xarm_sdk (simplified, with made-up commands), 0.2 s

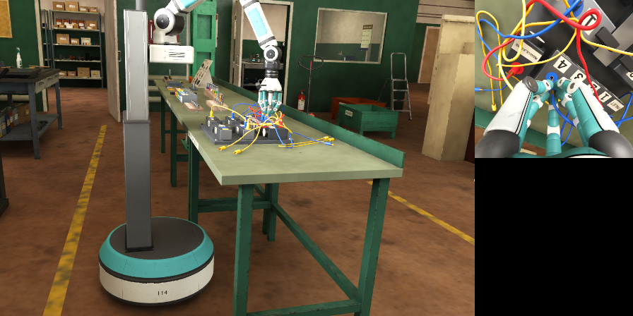R 487 -284 987, 0 0 -100, 29 96 0, 6, tips 0 -15 147, 12 -5 148, 6 6 148, -6 7 148, -13 -4 147. Base. Camera -137 -2013 1259, 26 93 -26, 97 -26 4
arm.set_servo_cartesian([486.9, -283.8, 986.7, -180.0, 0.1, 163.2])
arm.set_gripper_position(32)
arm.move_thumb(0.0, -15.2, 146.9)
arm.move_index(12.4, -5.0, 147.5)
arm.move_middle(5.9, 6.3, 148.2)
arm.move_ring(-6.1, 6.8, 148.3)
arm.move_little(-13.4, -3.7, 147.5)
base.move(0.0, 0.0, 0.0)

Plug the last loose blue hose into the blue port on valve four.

arm.set_servo_cartesian([487.1, -283.2, 975.7, -180.0, 0.1, 163.2])
arm.set_gripper_position(0)
arm.move_thumb(0.0, -0.6, 138.4)
arm.move_index(6.9, -2.4, 144.6)
arm.move_middle(-4.0, -4.8, 140.0)
arm.move_ring(5.0, -7.2, 137.3)
arm.move_little(-7.5, -3.8, 144.4)
